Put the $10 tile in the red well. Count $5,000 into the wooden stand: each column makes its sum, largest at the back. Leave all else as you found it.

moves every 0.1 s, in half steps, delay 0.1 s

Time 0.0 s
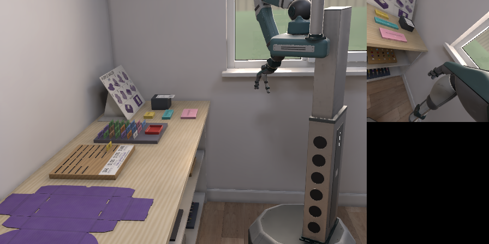C518 R605630787499600500461500592096t515488623i521606624m504606625e603500801

hold
E508502
E528506
E557513
E589520
E618526
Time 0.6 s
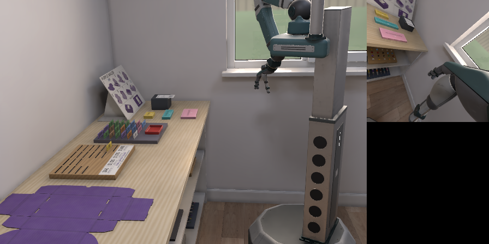C518 R605630787499600500461500592096t515488623i521606624m504606625e603500801

E639530
E652533
E655534
E648533
E632529
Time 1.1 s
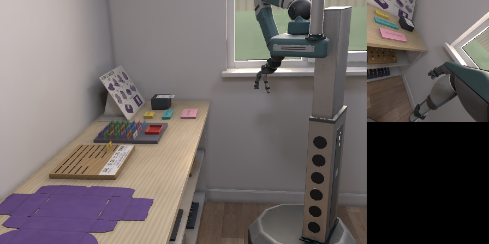C518 R605630787500600500461500592096t515488623i521606624m504606625e603500801

E607524
E576517
hold
hold
hold
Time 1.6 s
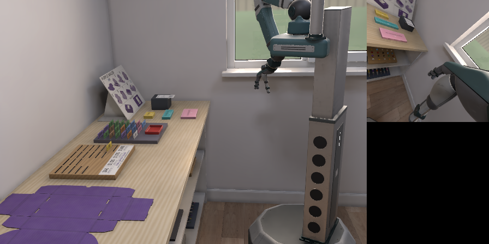C518 R605630787499600500461500592096t515488623i521606624m504606625e603500801

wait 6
Ri501500500m501500500
Ri502500500m502500500
Ri502500500
hold
hold
hold
hold
hold
B501500496
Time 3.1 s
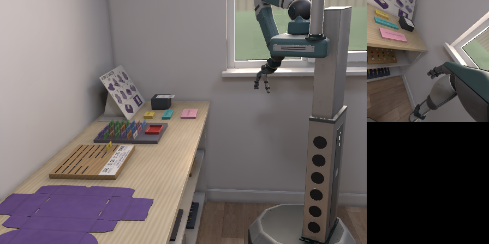C518 R605630787500600500461500592096t515488623i523605624m506606625e603500801

B502500491
B503500485
B504500479
B505500474
B506500469
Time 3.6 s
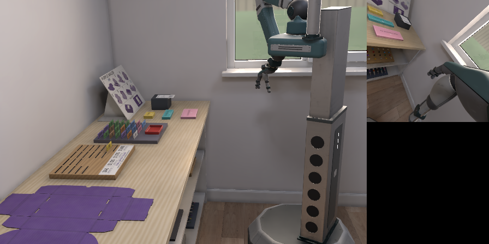C518 R607630790499600500466500594096t515488623i523605624m506606625e605500804

B507500463
R501500502 B508500458
B509500454
B510499449
B510499444
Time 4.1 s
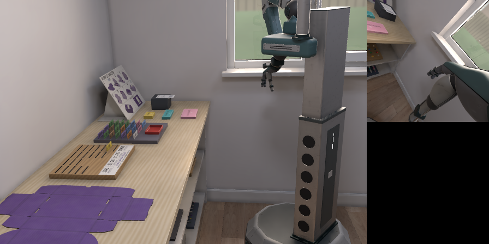C518 R615630798500600500481500598096t515488623i523605624m506606625e615500811

B511499440
B512499437
B513499433
B514499430
B514499427
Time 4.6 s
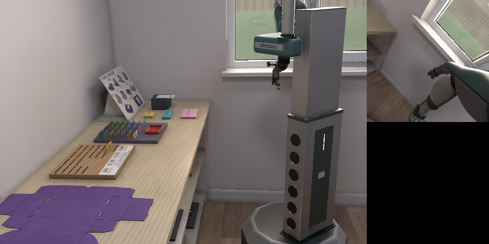C518 R631630808500600500505500600096t515488623i523605624m506606625e633500820

B514499424
B515499422
B516499420
B516499418
B516499417
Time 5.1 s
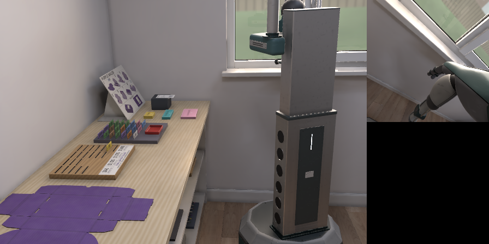C518 R652630815500600500534500594096t515488623i523606624m506606625e657500826

R502500498 B516498416
B516498415
B516498416
B516498417
B516498417
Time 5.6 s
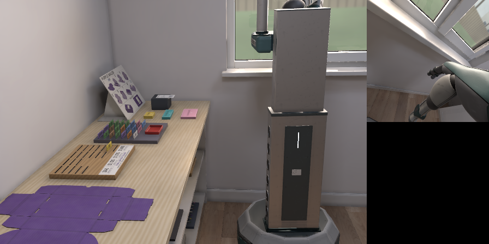C518 R676630814500600500563500578096t515488623i523606624m506606625e685500823

B516498418
B516498420
B515498422
B514498424
B514498426
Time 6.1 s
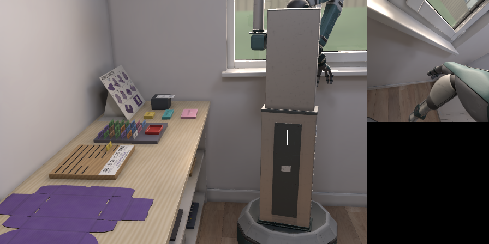C518 R698630807500600500584500555096t515488623i523606624m506606625e709500812

B514498429
B513499432
R500500500 B512499435
B512499438
B511499441
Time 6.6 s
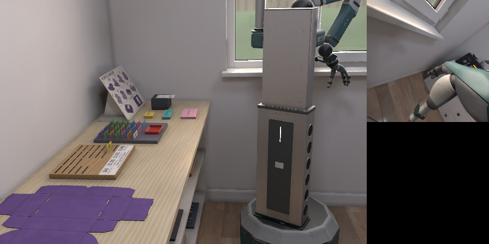C518 R714630795500600500595500531096t515488623i523606624m506606625e727500797

B510499446
B509499451
B508499456
B507499460
B506499465
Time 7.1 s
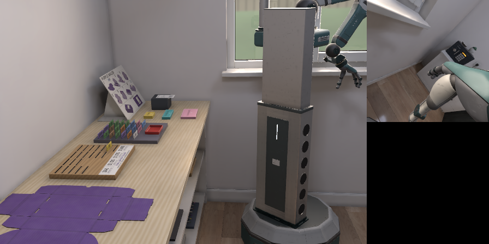C518 R724630784500600500599500512096t515488623i523606624m506606625e737500783

B505499470
R499500502 B504499475
B504499481
B503499487
B501499493
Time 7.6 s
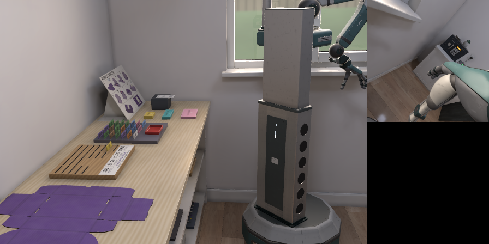C518 R728630779500600501600500503096t515488623i523606624m506606625e741500775

hold
hold
hold
hold
B499500501
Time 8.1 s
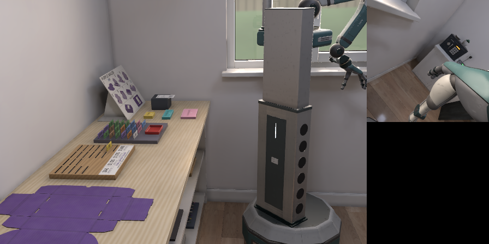C518 R728630778500600501600500502096t515488623i523606624m506606625e741500775

B494500505
B487500511
B479500515
B472500519
B464500523
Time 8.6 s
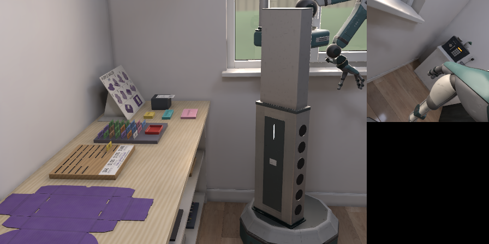C518 R722630778500600500600500507096t515488623i523606624m506606625e736500775

B458499530
B452499536
B446499541
B442498546
B438498552
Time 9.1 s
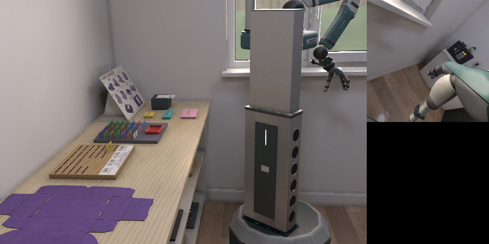C518 R699630772500600500598500521096t515488623i523606624m506606625e715500772

R499500501 B434498553
B432497556
B431497559
B430497559
B430497559
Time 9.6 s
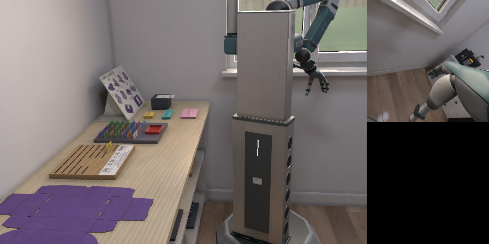C518 R668630758500600501591500542096t515488623i523606624m506606625e685500762

B432497559
B433497558
B436497555
B440497551
B444497547
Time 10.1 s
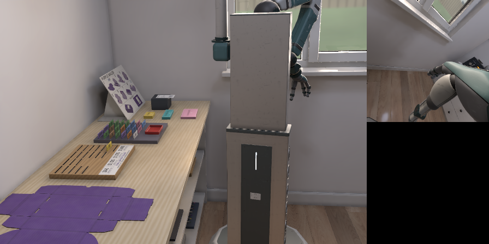C518 R641630738500600501580500561096t515488623i523606624m506606625e656500745

B449498543
B455498537
B462498532
B468499526
B475499519
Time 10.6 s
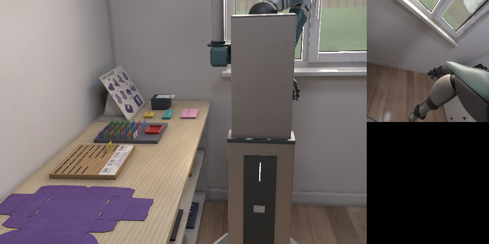C518 R625630722500600501570500572096t515488623i523606624m506606625e638500730

R502500502 B483499514
R502500502 B491499508
hold
hold
hold
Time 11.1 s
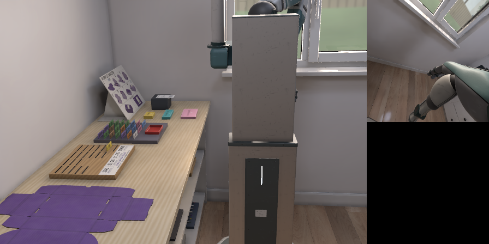C518 R622630717500600500567500574096t515488623i523606624m506606625e634500724

hold
hold
hold
hold
hold
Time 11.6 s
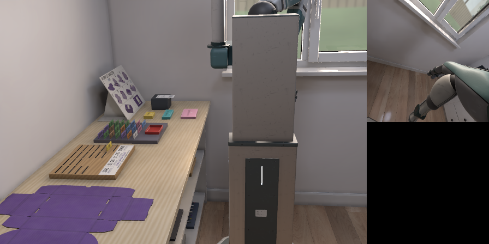C518 R622630717500600500567500574096t515488623i523606624m506606625e634500724

hold
R494482541500488500500t500510501i500486501m500489500 B500500500
R485464583502476500500t500511501i500485501m500488500
R473458595502472500500t500514501i501487500m500488500
R465458594502472500500t500512500i501489500m500488500
R458458589502472500500t500512500i500488500m500488500
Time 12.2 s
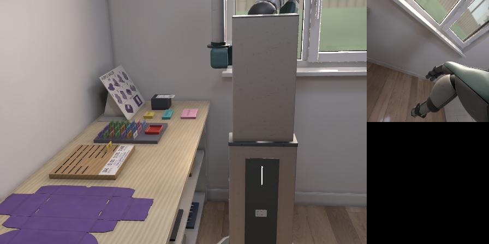C518 R619624731500600501556499583078t515499624i523590625m506595625e622488728

R449460584502474500500t500512500i500488500m500488500
R436460580502474500500t500511500i500488500m501488500
R427458573502472500500t500510500i500488500m501488500
R420458560502472500500t500510500i500488500m500488500
R412460553502472500500t500510500m500488500
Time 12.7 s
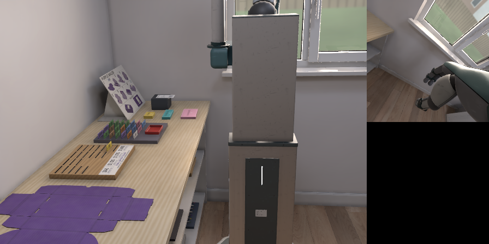C518 R604613753500600502532498595042t515517625i524572626m507575625e601473729

R407462543502472502500t500510500i500494500m500492500
R404462534500472502500t500509500i500496500m500494500
R398460524500472500500t500504500m500496500
R397462516502472500500t500501500m500499500
R396464509502472502500t500505499i499497499m500496499
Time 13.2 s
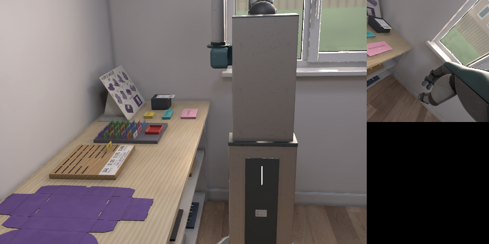C518 R580602764500600503506497600017t515530625i524562626m507563626e582463723

R395464503502472502500t500502500i500500499m500499500
R395462497502472502500i500501500
R396464492500472502500m500501500
R395466486500472502500
R397466482500472502500
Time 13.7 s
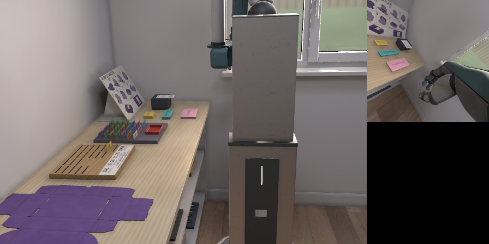C518 R553592765499600504479495598014t515532625i524562625m507561625e568455713

R396466480500472502500i500499500
R396466476502474502500
R397468472502474502500
R399470468500474502500
R398470466500474502500
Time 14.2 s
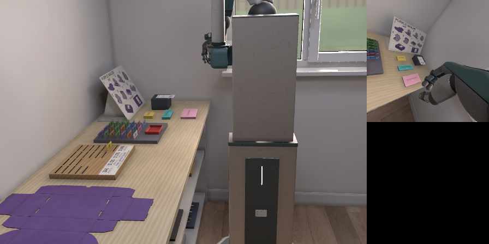C518 R526582760497600505455494589014t515532625i524561625m507561625e559450703

R398470464500474502500
R399470460500476502500
R401472457500476502500
R403474453500476502500
R404474451500476502500
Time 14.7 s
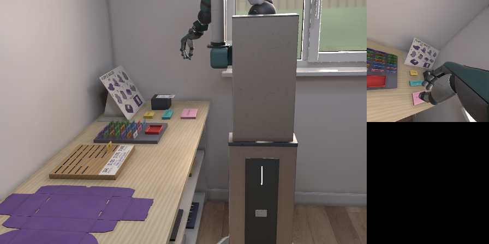C518 R499574750496600505435493576014t515532625i524561625m507561625e553448694

R404476447500476502500
R405478445500478502500
R407478442500478502500
R411478440500478502500
R410480438500480502500
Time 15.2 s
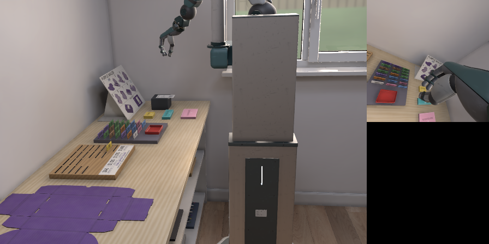C518 R474568737494600505420492559014t515532625i524561625m507561625e547448687

R412482436500480502500
R412484436500480502500
R412484436500482502500
R414486433500482502500
R414488433500482502500
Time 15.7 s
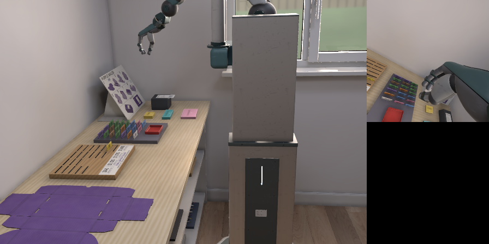C518 R450562720492600504410492543014t515532625i524561625m507561625e539451682

R416488433500482502500
R416488431500484502500
R417490429498484502500
R419492427500484502500
R423494424500484502500
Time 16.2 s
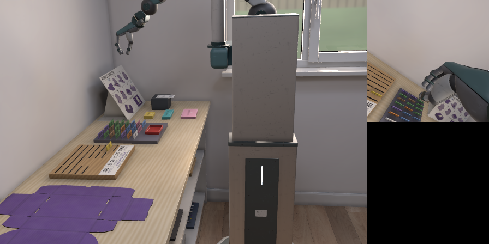C518 R427559702491600503404491527014t515532625i524561625m507561625e528456678

R425496424500486502500
R426496421500486502500
R433498425500486502500
R459500453
R487500482
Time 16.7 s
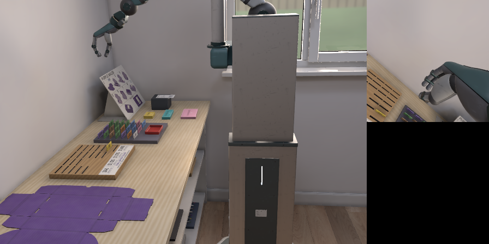C518 R407558682491600501401490513014t515532625i524561625m507561625e517465672

hold
R504498499500500502500
hold
hold
hold
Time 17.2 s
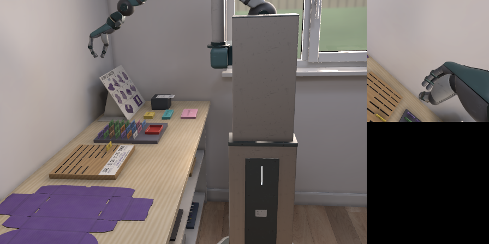C518 R405558680489599501401489512014t515532625i524561625m507561625e516466671

R500502500
R500508500e500510500
R500516500e500518500
R500524500e500526500
R500530500e500530500
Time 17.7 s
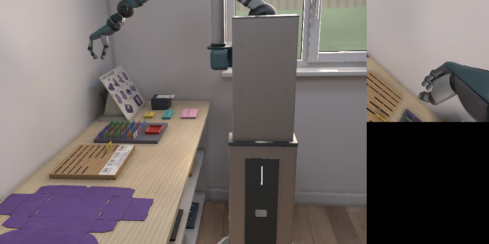C518 R405560680489599501401489512014t515532625i524561625m507561625e516468671

R502536500e500536500
R502540500e500540500
R500546500e498544500
R500550500e496546501
R500548500e498544500
